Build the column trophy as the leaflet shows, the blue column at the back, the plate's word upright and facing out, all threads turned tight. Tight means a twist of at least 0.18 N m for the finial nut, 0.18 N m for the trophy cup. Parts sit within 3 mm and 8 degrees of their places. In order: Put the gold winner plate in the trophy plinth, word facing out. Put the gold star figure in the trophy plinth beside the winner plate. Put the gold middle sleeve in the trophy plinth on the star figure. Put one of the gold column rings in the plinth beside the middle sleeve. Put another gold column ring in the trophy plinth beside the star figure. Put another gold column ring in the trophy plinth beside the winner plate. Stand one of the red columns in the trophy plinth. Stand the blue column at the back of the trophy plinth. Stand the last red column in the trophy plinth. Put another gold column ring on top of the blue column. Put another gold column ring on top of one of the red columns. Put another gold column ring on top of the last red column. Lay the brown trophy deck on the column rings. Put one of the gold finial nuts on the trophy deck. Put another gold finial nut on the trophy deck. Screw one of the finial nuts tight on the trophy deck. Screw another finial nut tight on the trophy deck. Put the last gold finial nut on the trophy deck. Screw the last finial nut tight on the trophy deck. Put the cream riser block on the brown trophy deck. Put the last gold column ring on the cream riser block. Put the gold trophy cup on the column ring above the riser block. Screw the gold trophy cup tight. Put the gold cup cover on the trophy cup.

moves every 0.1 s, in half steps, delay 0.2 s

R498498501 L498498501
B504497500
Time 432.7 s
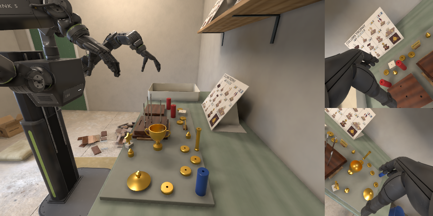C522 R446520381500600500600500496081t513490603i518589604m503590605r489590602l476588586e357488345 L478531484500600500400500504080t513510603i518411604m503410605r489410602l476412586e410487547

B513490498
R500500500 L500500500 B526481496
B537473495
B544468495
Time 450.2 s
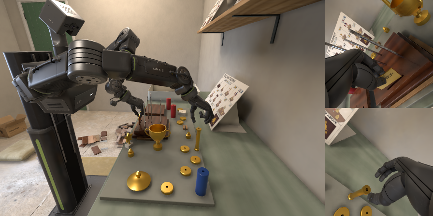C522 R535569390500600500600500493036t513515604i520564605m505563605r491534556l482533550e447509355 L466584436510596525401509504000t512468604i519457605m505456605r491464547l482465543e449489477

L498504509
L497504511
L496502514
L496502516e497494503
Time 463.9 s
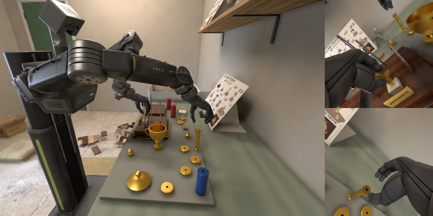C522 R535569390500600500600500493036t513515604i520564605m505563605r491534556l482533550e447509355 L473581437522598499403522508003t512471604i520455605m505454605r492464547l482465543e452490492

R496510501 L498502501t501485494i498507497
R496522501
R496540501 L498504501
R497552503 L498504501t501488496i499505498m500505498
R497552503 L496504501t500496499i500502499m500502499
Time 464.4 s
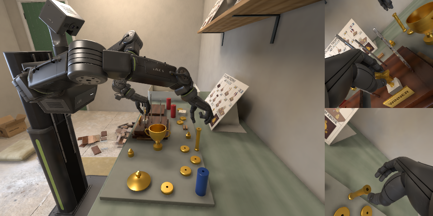C522 R535570390500600500600500493036t513515604i520564605m505563605r491534556l482533550e447509355 L473582437522598499403522508003t512470604i519455605m505454605r492464547l482465543e452491492

R497546503t500502500i500498500m500498500 Lt500501500i500499500m500499500
R498532501t500505500i500496500m500496500 Lt500501500i500499500m500499500
R498522501m500496500 L497500503t500502500i500498500m500498500
R498512501i500496500m500496500 Lt500502500i500498500m500498500
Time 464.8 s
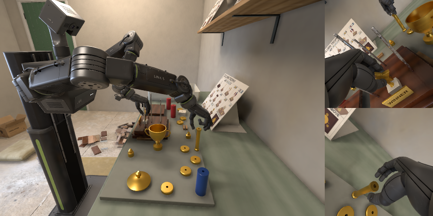C522 R535578390500600500600500493035t513516604i520564605m505563605r491534556l482533550e448513355 L473582437522598499403522508005t512471604i519454605m506453606r492464547l482465543e452491491

Rt500503500i500496500m500496500 Lt500505500i500494500m500494500r500501501l500500501
Rm500496500 Lt501503500m500494500l501502502
Rt500503500i500496500m500496500 Lt501501500r500500504l500501504
Rt500503500m500496500 Lm500496500r500501503l500501503
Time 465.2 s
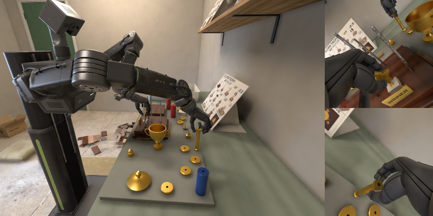C522 R535581390500600500600500493024t513521604i520558605m505557605r491534556l482533550e449515355 L472582437522598499403522508013t512475604i519449605m505450605r492464547l482465543e452491492

Rt500503500i500496500m500496500 Lm500496500r500501506
Rt499503500i500496500m500496500 Li501499500l500500501
Rt499503500i500496500m500496500 Lr500501504l500500501
Rt500503500i500496500m500496500 Lr500500502l500500501
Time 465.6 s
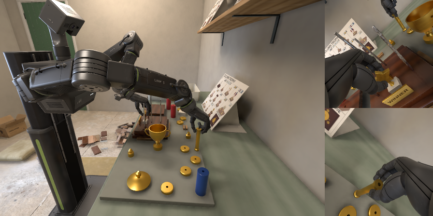C522 R535581390500600500600500493017t513524604i520554605m505552605r491534556l482533550e449515355 L472582437522598498403522508016t512475604i519447605m505447605r492466551l482467547e452491492

Rt500502500i500496500m500495500 Ll501500501
Rt501500500i500499500m500499500 Ll501500501
Rt501507498i500499499m500498498r500500499l501500499 Ll500500501
Rt501514496i499496498m500496497r500500497l501500498 L498496499l500500502
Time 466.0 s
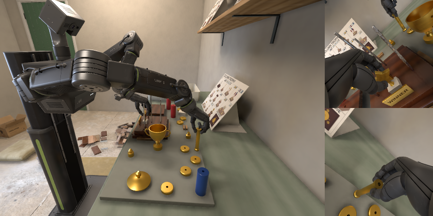C522 R535581390500600500600500493012t513525605i520550605m505549606r491534556l482533550e449515355 L473582437522597498403522508017t513475604i520446605m505445605r492466555l482467548e453491492

R496488501t501518494i499493497m499493496 L498484499
R493474504i499492497l501500498 L498468499e482474509
R477448515i499491497m500492496r500500498l501500498 L498438499e467454522
R460426530t500508498i499494499m500494498r500500498 L498412501m501500500e454440536
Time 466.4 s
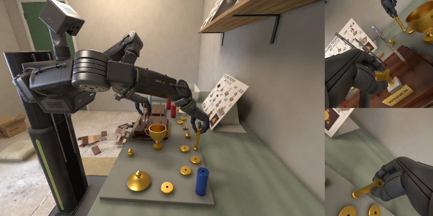C522 R535581390500600500600500493009t513528604i520550605m505548605r492534553l482533549e449515355 L472582437522598498403522508017t513475604i520446605m505445605r492466556l482467550e452491492

R441408543m500494498r500500498l500500498 L499384502e439428550
R428396555t500511496i498494498m500493497r500500498l500500498 L501368504500502500500t500504500i500496500m501496500e430428563
R420392562500500500500t500514495r500500498 L505370509497506503500t500509500i500491500m501489500e429442580
R415390567t500516494i498493497m500492496r500500498l500500498 L511382516493512504500t500514500i500486500m500482500e437464594
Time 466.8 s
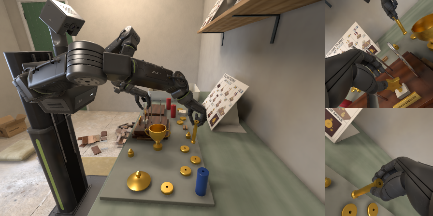C522 R531572393501600500600499493009t513528604i520549605m505548605r492534551l483533546e446508353 L473571437522598498403522507017t513475604i520446605m505445605r492466556l482467550e446483496

R413392570500500500500r500501498l500501498 L522414525490516507500t500517500i500484500m500480499e456492602
R413394574500500500500t500515495 L534446538488518508500i500482500m499490500e471516606
R412398578499500498500r500501499 L551486556482520511500i499483499m499498500e491550619
R410402579 L562518572478526512500i499495499e506596642
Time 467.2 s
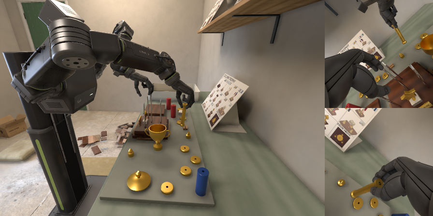C522 R518555403501600500600499493008t513529604i520549605m506548605r492534549l482533544e440497353 L474553439520598495403521511044t512489604i520437605m506427605r492466556l482467550e436476509

R407406582 L572542588475530515500i500501500m500501500e509638659
R404412587500500500500 L580558600474532518500i500503501e502662655
R401420594499500498500r500501499l500501500e466438549 L584568607475534522500e489658632
R400428594e460432559 L587574611475534522500e482638598
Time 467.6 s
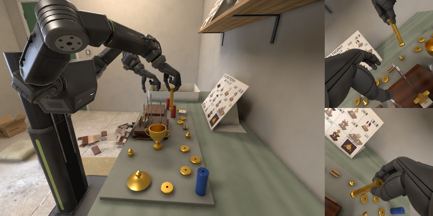C522 R503538416503600500600497493008t513528604i520549605m506548605r492535548l482534543e434484357 L484554449510598481404515524059t512496604i520424605m505425605r492466556l482467550e436493536

R404440589e461438561 L586574609475534522500e485616566
R414452578e461444561 L588572608475532522500
R434470560500498500500e466456551 L588570606475530523500
R455486539e473468539 L587570604477530523500
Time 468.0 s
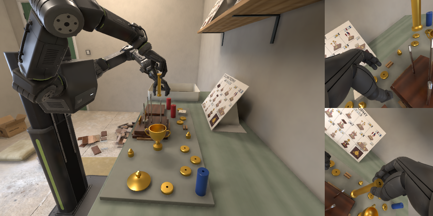C522 R491529429504600500600496492008t513528604i520549605m506548605r492536547l482535543e429477363 L495564464494595470408507538058t512496604i520425606m505425605r492466556l482467550e434509547

R475496522e484480523 L584570601480524518500
Rt499509497i499495499m499495498r499501499l500500499 L582568600485518513500
L580568600
Ri499495498 L580566600496506501500
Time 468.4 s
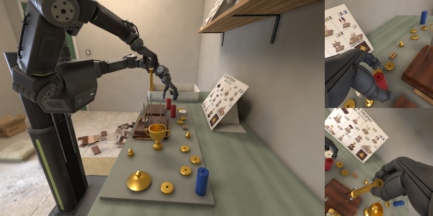C522 R482525437505600499600495493008t513528604i520549605m506548605r492536547l482535543e424471370 L508575480476589461414500551058t512496604i520425606m505425605r492466556l482467550e437524549

R495498497 L576562595
L570556587
L554542568
L536528548
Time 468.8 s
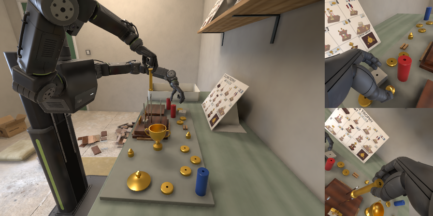C522 R482525437504600499600496493008t513528604i520549605m505548605r491536546l482535542e423470370 L521585496472586458417500556058t512496604i520425606m505425605r492466556l482467550e443534543

L520512528
L508504512
hold
hold
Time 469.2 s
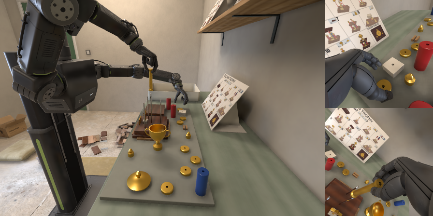C522 R482525437504600499600496493008t513528604i520549605m505548605r491536546l482535542e423470370 L528591505472586458417500556058t512496604i520425606m505425605r492466556l482467550e450540535

hold
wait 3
R497498497 L496496495
L496496493
hold
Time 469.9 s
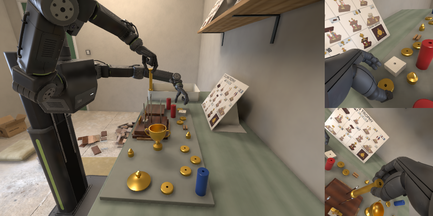C522 R482525437504600499600496493008t513528604i520549605m505548605r491536546l482535542e423470370 L529591506472587459417500556058t512496604i520425606m505425605r492466556l482467550e450540534

hold
R497500497
hold
Rt498509497m500494497
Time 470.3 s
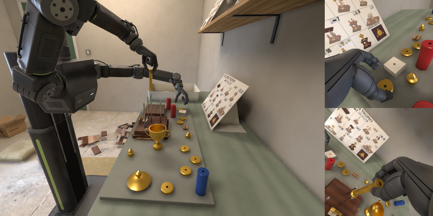C522 R482525437504600499600496493008t513528604i520549605m505548605r491536546l482535542e423470370 L529591506472587459417500556058t512496604i520425606m505425605r492466556l482467550e450540534

hold
R497502497498502499500
R497506497492502500500
R495510497487502499500
R496512499485502500500
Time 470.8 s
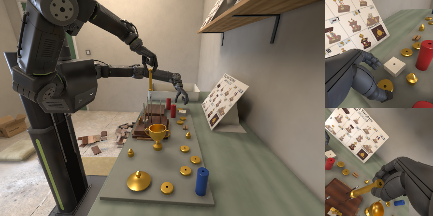C522 R482525437504600499600496493008t511528604i519549605m505548605r491536546l482535542e423470370 L529591505472587459417500556058t512496604i520425606m505425605r492466556l482467550e450540534

R496512499
R496512499494500500500
R495512497t501509498
R497512497
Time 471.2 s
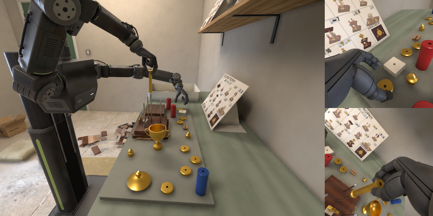C522 R482527436504600493600495492008t511528604i519549605m505548605r491536546l482535542e424469373 L529591506472587459417500556058t512496604i520425606m505425605r492466556l482467550e450540534

R497512497
R498512499
hold
R498506499
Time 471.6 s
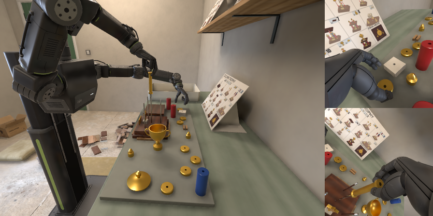C522 R481529436505600491600495493009t512528604i519549605m505548605r491536546l482535542e424470374 L529591505472587459417500556058t512496604i520425606m505425605r492466556l482467550e450540534

hold
hold
hold
hold
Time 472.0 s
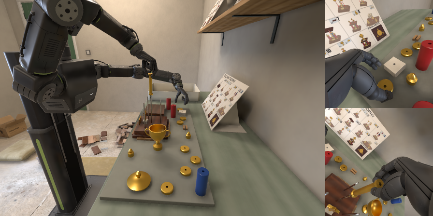C522 R481531436504600491600495493009t512528604i519549605m505548605r491536546l482535542e425470374 L529591505472587459417500556058t512496604i520425606m505425605r492466556l482467550e450540534

Lt500501500i500499500m500502500
Lt500504500i498495500m499515495
Lt500509500i495490499m499531481
Lt500512499i494488498m500532467
Lt500510499m501521466
Lm501508478
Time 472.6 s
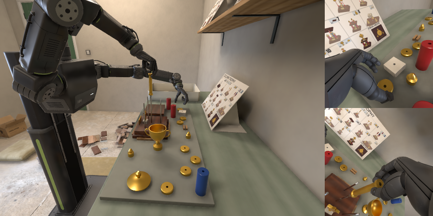C522 R481531436504600491600495493009t512528604i519549605m505548605r491536546l482535542e425470374 L529591505472587459417500556057t512500604i517419605m504443598r492466556l482467550e450540534

hold
Lm500500496
hold
Lm500500499
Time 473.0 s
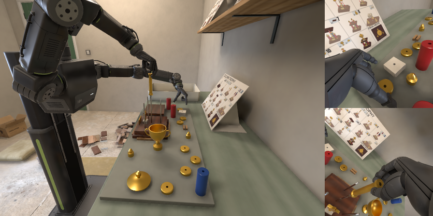C522 R481531436504600492600495493009t512528604i519549605m505548605r491536546l482535542e425470374 L529591505472587459417500556060t512510603i513411604m505464564r492466556l482467550e450540534

L498502499t500497501i499509502
R497504497 L497512497t500491501i499510501
R495510497t500509497i499496499 L496524495t501489501i500509501
R497514497 L496542495t500489500i500505500
R498514499t500508497 L497552497t500496500i500504500
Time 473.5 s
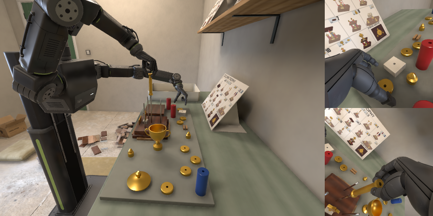C522 R481531436504600491600495493009t512528604i519549605m505548605r491536546l482535542e425470374 L529592505472587459417500556050t512504605i512421605m505463562r492466556l482467550e450540534

R498514499m500495497 L497552497
R498518499 L498544499500500500500t500494500i500508500m500500499r500500499l500500499
R498530499 L497530497t500497500i500504500m500500501r500501500l501500500
R497546497e513508511 L496518499t500496500i500506500m500500501
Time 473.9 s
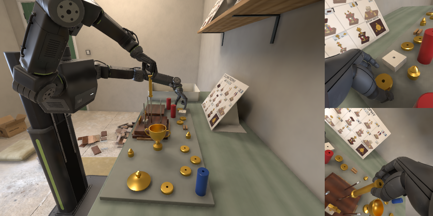C522 R481533436504600492600495493009t512528604i519549605m505548605r491536546l482535542e425471374 L529600505472587459417500556041t513498605i512425605m505463562r492466556l482467550e451544531

R497566497t501510497e519514516 L497510497t500497500i500505500l500500501
R499580498t502512497i499495498m500495499e527520515 Lt500497500i500505500
R499588498i499494498e544538509 Lt500497500i500505500r500499500
R498590499502500501500t503512496e548542501 Lt500496500i500505500
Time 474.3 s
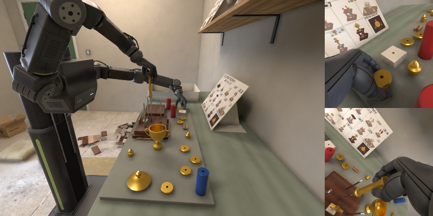C522 R481539436505600492600495493008t511528604i519549605m505547604r491536546l482535542e427471375 L529603505472587458417500556031t513493605i512433605m505463563r492467556l482467550e452547529

R497580497510500499500m500494497e544544488 Lt500496500i500505500
R496564495518500499500t502511496e541546468 Lt500495500i500505500
R496550493524500497500t501507498i499495498m501496498e537550452 Li500505500
R496544493528498496500 Lt499500500i500503500
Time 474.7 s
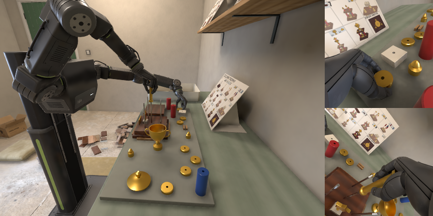C522 R481553436505600494600495493008t512528604i519549605m504547605r491536546l482535542e433477376 L529603505472587459417500556027t513491605i513438605m505463563r492466556l482467550e452547529

R498542492532498497500 Lt500495500i501506499m500500499r500500499l500500499
R498542494534498497500i499496499m500497499 Lt500489498i501512497m500500497r500500497l500500498
R496542493537498498500 Lt501484498i502515496l501500498
R496546493537498498500 Li501513497m500500497r500500498l501500498
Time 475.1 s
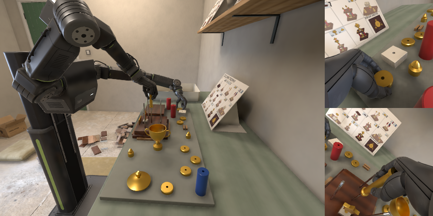C522 R481560436506599508600495492009t512527604i519549605m506547604r491536546l482535542e437484368 L529603505472587459417500556025t513489605i513440605m505463562r492466555l482467550e452547529

R496552493537498498500 Lt500489499i501509498m500500497r500500498l501500498
R496552493532498497500 Lt500492499i501506499r500500498l500500498
R496542495 Lm500500497r500500498l500500498
R497528497512500499500t501506499i500496499m500497499e511528487 Li501507499r500500498l500500498
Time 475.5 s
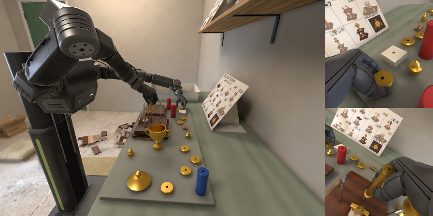C522 R481567436507596527600495492010t512527604i519550605m505548605r491536546l482535542e440491360 L529603505472587459417500556024t513489605i513440605m505463558r492466552l483467547e452547529

Rt501501500i500499500m500499500 Lm500500498
Rt500499500i500501500m500501500
Rt500499500i499502500m500502500
Rt500498500i500502500m500502500 Lm500499499r499499499l500499499
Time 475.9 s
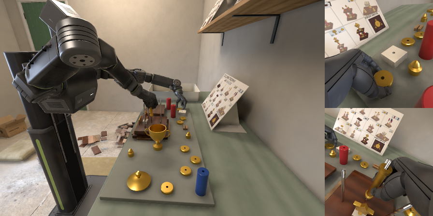C522 R481571436507594534600495492011t512526604i520550606m506548605r491536546l482535542e442497356 L529603505472587459417500556025t513489604i513440605m505463555r492466550l482467545e452547529

Rt500497500i500502500m500503500
Rt500493500i500507500m500509500r500500501l500500501
Rt501494500i500508500m500510500r500498505l500499503
Rr500499504l501498505
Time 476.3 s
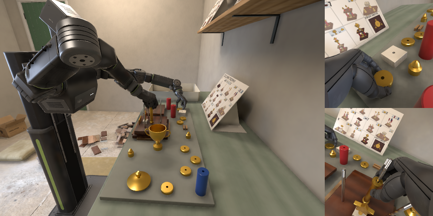C522 R481572436507594534600495492017t511524604i520553606m506552605r491536546l481535542e442497356 L529603505472587459417500556025t513489604i513440605m505462555r491465549l482466544e452547529

Rt501498500r500498506l501499503
hold
R498494499r500499504l500500501 L496494499
R498482499 L495484497
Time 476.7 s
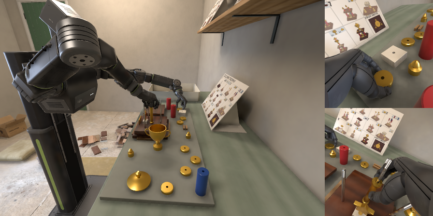C522 R481572436507594534600495492030t512519604i520560606m506561605r491534552l482533547e442497356 L529603505472587459417500556025t513489604i513440605m505462554r491465549l482466544e452547529

R499464496l500500501 L493466491t500493500i500507499m500500501
R499440488l500500501 L485440475
R501426475t500496500i500504499m500504500l500500501 L475416455500502500500t500494500r500499501l500500501
R504430455502500499500t500491500i500509499m500509500l501500501e450468456 L464400431t501492499
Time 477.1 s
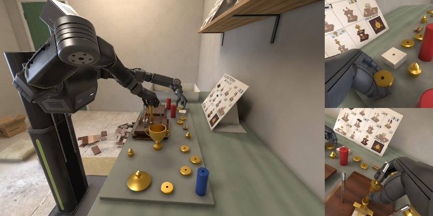C522 R481569436507594534600495492030t513518604i520561606m506561605r491534555l482533548e442496356 L529601505472587459417500556025t513489605i513440605m505462555r491465549l482466544e451546530

R510446433504500501500t500487500i500513500m500513500l501500501e447484436 L455396411500504500500t500491499i501509498r500499500
R519472403506500500500e443508416 L448398396498508501500t501490499i502510498m500500499r500500499l500500499
R529494380507500502500t500494500l500500501e441532400 L444402389498512501500t501489499i502511498m500500498r500500498
R537516363509500502500e440564388 L443408383498516501500t501487498i502512497r500499498l500499498
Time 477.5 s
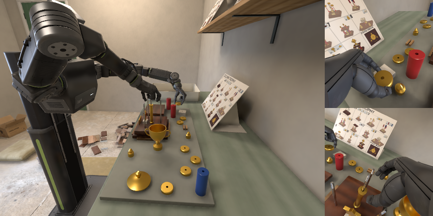C522 R483558427507593536600495492054t512507604i520573605m506573605r491534556l482533549e433492346 L523584493472587459418500557025t513489605i512440605m505462555r491465549l482466545e446536540

R543530357509500502500e442588389 L442414379500516500500i501513497
R545542355509500502500e442602396 L439420376498516501500t500487498m500500499e509468487
R543548355509500502500e439606409 L438424374498518501500
R538554354509500502500e437596424 L436430375498518501500
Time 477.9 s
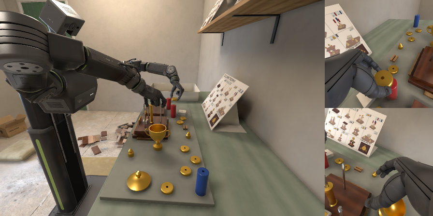C522 R489561409506592540600497493058t512504604i520574606m506574605r491534556l482533550e426499333 L516573477469587461422500563024t514488605i513440605m505462553r492464547l481465543e445530541

R532558354509500502500e437584439 L436436373500518500500
R528560353508502500500e438578449 L435440371500516500500
R522562355508502500500 L434446373500516500500
R518564354508502500500 L436456381498514501500
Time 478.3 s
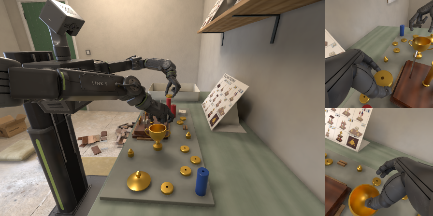C522 R495569387504590544600499493058t512504604i520574606m506574605r491534556l482533550e416514320 L507562458466587464428500569024t513488605i512440605m505462553r492464547l481465543e447525538

R514564355506500500500 L444468395498512501500
R510564356506500500500 L458484422498508501500
R507564359 L472494450t500488498i502511497
R504562366 L482500474t500492499i502508498
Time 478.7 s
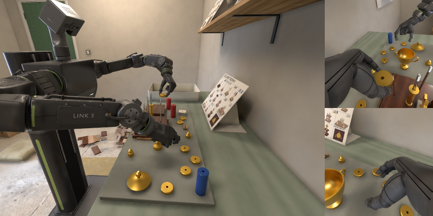C522 R498579365504587549600500492058t512504604i520574606m506574605r491534556l482533550e407524314 L498556439463587467433500574024t513488605i512440605m505462553r492464547l481465543e451520531

R502554381 L491500490500502500500t499494499i501505499m500500501
R501542406 Lm500500502r500501501l501501501
R501528435 Lr500501502l501501502
R499516465 Lt501493500m500500502
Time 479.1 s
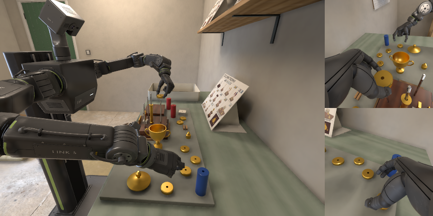C522 R499588345504586550600500492058t512504604i520574606m506574605r491534556l482533550e403530312 L495556435463587467434500575025t513489604i513440605m505462553r492464547l481465543e453519528

hold
hold
R498500501500500500500
hold
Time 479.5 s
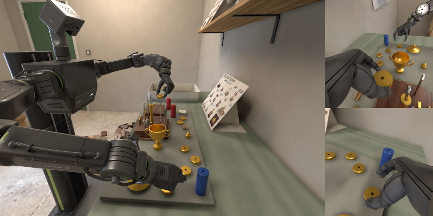C522 R500591338504587550600500492058t512504604i520574606m506574605r491534556l482533550e403532312 L495556434462587468435500576025t513489605i513440605m505462555r492465549l482466545e453519528

hold
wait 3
R499496504 L497500505e500498500
R500496506 L498500507e500498500
Le500498500
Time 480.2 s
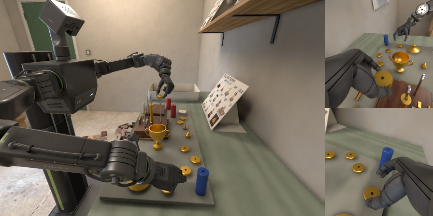C522 R500591338504587550600500492058t512504604i520574606m506574605r491534556l482533550e403532312 L495556435462587468435500576025t513489605i513440605m505462556r492465549l482466545e453519528

hold
hold
hold
L499510502
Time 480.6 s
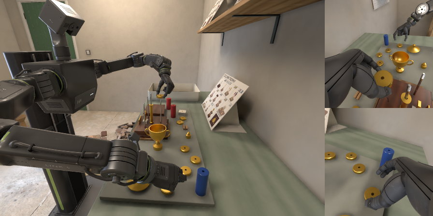C522 R500591339504587550600500493058t512504604i520574606m506574605r491534556l482533550e403532312 L495556435462587468435500576025t513489605i513440605m505462556r492465549l482466545e453518528

L499518502498500501500
L499520502
L499518502
L499514502
L497512503
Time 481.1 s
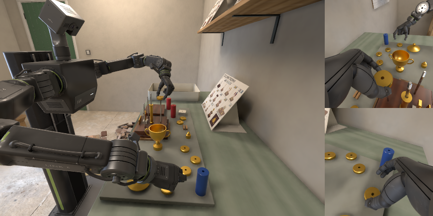C522 R500591339504587550600500493058t512504604i520574606m506574605r491534556l482533550e403532312 L495558435462586467435500576025t513489605i513440605m505462556r492465549l482466545e453520528

L497512503
L497510503
L499508502
hold
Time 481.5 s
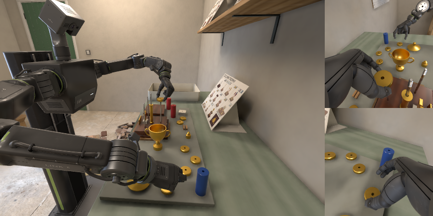C522 R500591339504587550600500493058t512504604i520574606m506574605r491534556l482533550e403532312 L495560435462586467435500576025t513489605i513440605m505462556r492465549l482466545e453521528

hold
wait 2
L496504501
L496510501
L496514501
